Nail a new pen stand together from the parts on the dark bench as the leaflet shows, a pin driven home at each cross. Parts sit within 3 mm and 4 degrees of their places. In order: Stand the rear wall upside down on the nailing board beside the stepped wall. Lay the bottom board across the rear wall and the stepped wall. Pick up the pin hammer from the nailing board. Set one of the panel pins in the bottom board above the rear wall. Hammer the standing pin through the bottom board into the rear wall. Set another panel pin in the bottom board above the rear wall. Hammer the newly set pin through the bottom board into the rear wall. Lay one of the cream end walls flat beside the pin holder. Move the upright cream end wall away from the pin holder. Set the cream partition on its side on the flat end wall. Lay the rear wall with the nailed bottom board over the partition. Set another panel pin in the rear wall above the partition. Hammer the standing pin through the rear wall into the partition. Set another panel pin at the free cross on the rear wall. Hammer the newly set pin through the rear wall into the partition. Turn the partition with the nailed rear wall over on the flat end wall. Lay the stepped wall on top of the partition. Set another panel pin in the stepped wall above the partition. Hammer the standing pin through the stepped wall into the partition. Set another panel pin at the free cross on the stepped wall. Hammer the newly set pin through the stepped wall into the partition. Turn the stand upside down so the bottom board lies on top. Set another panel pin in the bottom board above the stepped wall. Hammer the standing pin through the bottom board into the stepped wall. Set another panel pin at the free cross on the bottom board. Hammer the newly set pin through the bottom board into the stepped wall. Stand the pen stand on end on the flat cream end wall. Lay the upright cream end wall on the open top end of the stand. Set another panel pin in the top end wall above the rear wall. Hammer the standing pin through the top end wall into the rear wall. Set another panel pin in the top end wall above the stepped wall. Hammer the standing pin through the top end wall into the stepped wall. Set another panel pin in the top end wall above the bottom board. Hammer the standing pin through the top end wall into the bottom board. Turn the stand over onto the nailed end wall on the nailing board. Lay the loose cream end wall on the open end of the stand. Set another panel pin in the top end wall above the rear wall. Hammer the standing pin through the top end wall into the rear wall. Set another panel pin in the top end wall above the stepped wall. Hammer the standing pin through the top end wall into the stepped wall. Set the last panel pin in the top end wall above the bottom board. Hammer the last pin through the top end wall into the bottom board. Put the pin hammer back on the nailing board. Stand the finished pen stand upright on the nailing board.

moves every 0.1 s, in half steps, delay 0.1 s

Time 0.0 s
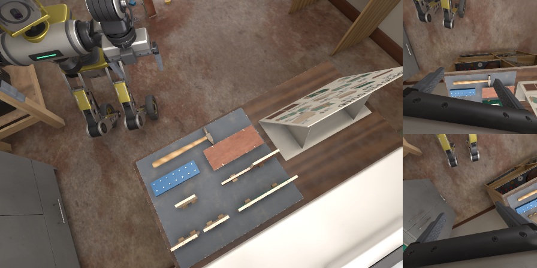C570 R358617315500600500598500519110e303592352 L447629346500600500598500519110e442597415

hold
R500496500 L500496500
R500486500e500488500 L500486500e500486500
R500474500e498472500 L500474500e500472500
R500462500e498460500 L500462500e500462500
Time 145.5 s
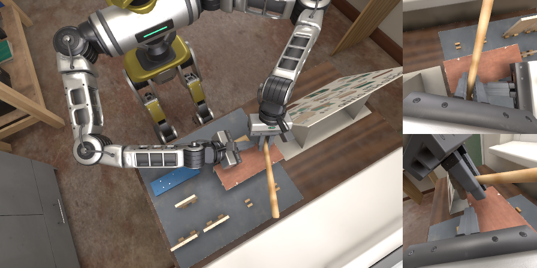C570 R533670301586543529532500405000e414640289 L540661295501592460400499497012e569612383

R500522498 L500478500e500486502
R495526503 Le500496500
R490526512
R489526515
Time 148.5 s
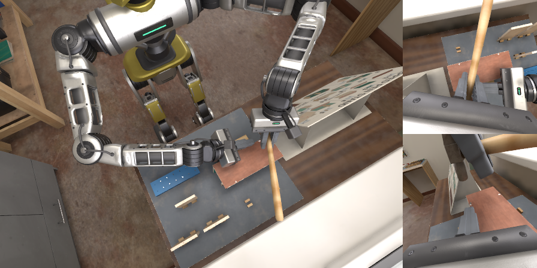C570 R533670303587540529532499405000e413641290 L540653294502592460400500497012e568608381

Re502502500 L504546501e500512502
L496408503e498456498
L504486491e504496507
L505620503e500552502
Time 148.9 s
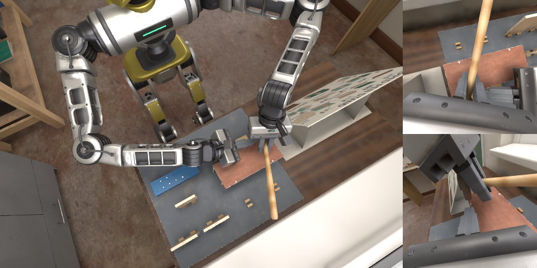C570 R533670303587540529532499405000e413641290 L540661294503592460400501497013e568610381

Re502498502 L502544502e502516502
L496390501e498450500
L496372491e499450504
L494436501e498474500
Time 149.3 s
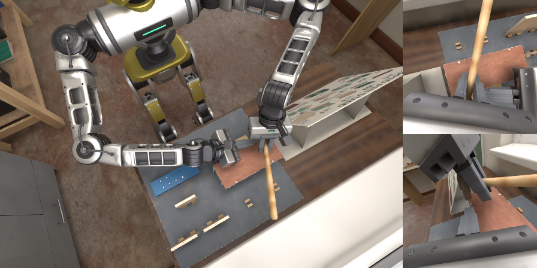C570 R533670302587540529532499405000e413641290 L540660293503592460400501497013e568610381

L500494500e500494502
hold
hold
L502526498
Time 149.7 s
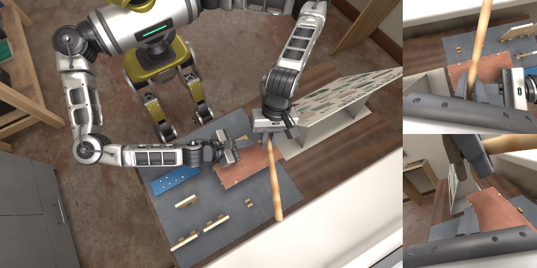C570 R533670303587540529532499405000e413641290 L540652294502592460400501497012e568607381

L504554497498500500500
L502572498
L502568500
L502554500
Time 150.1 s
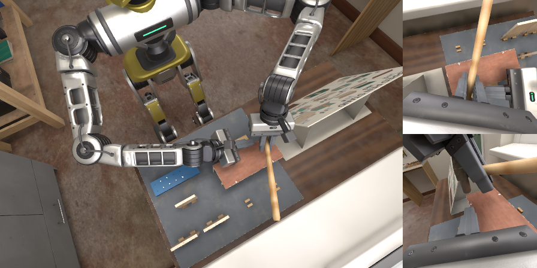C570 R533670303587540529532499405000e413641290 L540661293502591459400501497012e568611381

L502534500
hold
L500508500
hold
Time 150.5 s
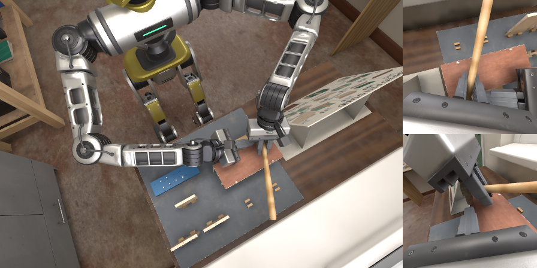C570 R533670303587540529532499405000e413641290 L540668294502591459400501497012e568614381

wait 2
L506498501
L511490504
L518490507
L520496510
